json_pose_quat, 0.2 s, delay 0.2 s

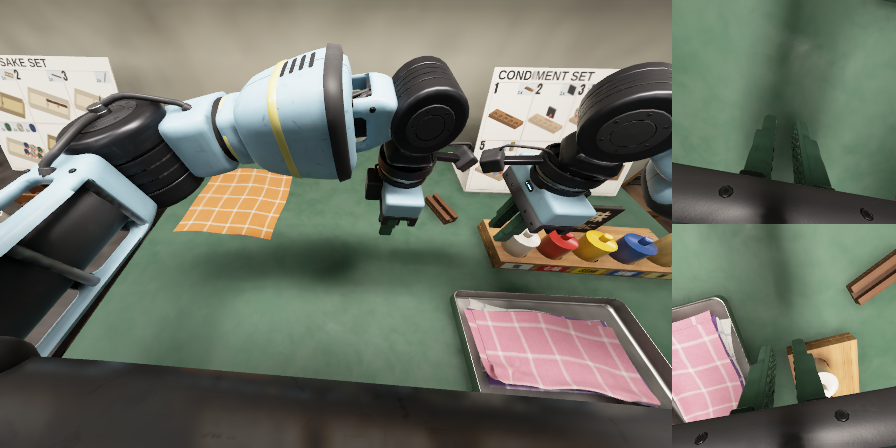R 458 -265 142, 8 -1 -100, 100 0 8, 17. L 458 -66 141, 7 0 -100, -100 0 -7, 17. Base. Head 4 52. Camera 205 5 455, 61 4 -79, 7 -100 0
{"right": {"position": [0.458, -0.265, 0.142], "rotation": [0.029, 0.706, 0.707, 0.024], "gripper": 0.017}, "left": {"position": [0.458, -0.066, 0.141], "rotation": [0.025, -0.706, 0.707, -0.022], "gripper": 0.017}, "base": [0.000, 0.000, 0.000], "head": [0.069, 0.909]}

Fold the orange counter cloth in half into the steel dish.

{"right": {"position": [0.458, -0.266, 0.141]}, "left": {"position": [0.457, -0.066, 0.141], "rotation": [0.025, -0.705, 0.708, -0.023]}, "base": [0.047, 0.053, 0.000]}
